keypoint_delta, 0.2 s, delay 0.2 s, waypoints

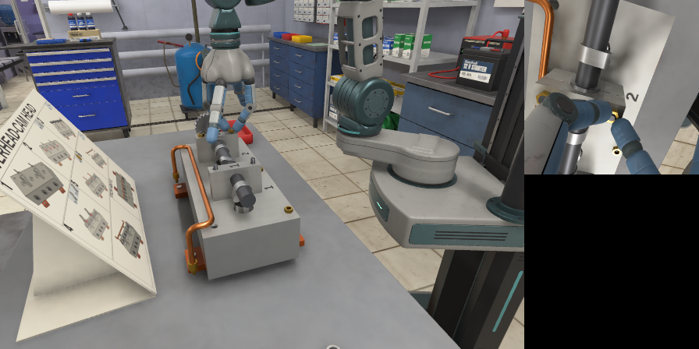R -75 235 690, -1 100 0, 98 1 -20, 7, tips 0 -13 158, 124 0 138, 0 13 158, -124 0 138. Base. Camera 413, -1 47 88, 100 3 0

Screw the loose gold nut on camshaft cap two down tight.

R498503500511499505493499495t500506497i497500503m500489494r502500502 B500500500
